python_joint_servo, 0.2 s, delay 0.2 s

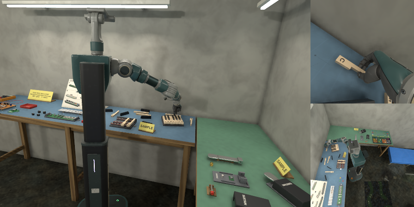R joints 11 66 -22 59 71 -33 3, 481 -624 22, 0 0 -100, 93 -38 0, 9, tips 15 34 124, 23 58 125, 6 58 125, -9 40 59, -21 39 54. Torso joints 830. Base. Camera -1089 -217 590, 95 -13 -28, -12 -99 5
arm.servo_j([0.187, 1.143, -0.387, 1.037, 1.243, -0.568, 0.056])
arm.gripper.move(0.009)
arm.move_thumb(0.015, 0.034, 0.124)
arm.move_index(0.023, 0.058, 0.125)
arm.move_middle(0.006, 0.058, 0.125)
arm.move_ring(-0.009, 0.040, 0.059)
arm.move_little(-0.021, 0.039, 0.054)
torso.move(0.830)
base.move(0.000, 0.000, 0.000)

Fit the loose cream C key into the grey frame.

arm.servo_j([0.033, 1.301, -0.346, 1.323, 1.267, -0.572, 0.158])
arm.gripper.move(0.000)
arm.move_thumb(0.016, 0.047, 0.120)
arm.move_index(0.022, 0.052, 0.123)
arm.move_middle(0.005, 0.051, 0.122)
arm.move_ring(-0.010, 0.042, 0.056)
arm.move_little(-0.021, 0.040, 0.052)
